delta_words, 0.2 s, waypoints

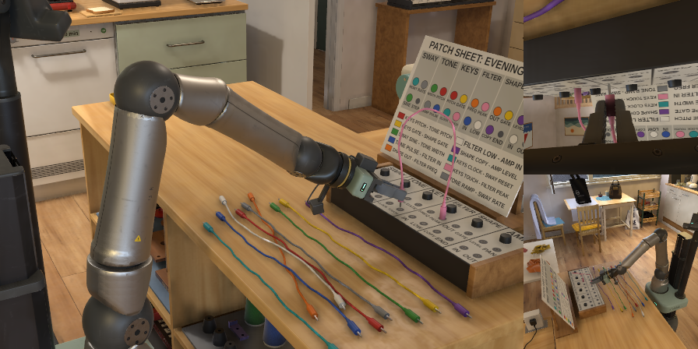R 271 579 1284, 88 43 21, -23 0 97, 11. Base. Camera 677, 0 39 92, 100 0 0

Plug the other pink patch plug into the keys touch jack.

R down 4 close 10 B500500500
